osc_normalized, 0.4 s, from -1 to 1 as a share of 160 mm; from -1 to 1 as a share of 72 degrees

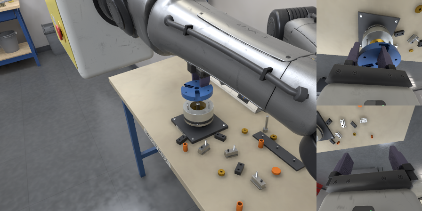R 283 -349 338, 0 0 -100, 0 -100 0, 94. L 359 61 176, -1 0 -100, -9 -100 0, 47. Base. Camera -141 -662 698, 32 75 -58, 88 -46 -11

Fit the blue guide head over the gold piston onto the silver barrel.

[0.000, 0.000, 0.000, 0.000, 0.000, 0.000, -1.00, 0.002, -0.010, -0.090, 0.000, 0.000, 0.000, 0.20, 0.000, 0.000, 0.000]
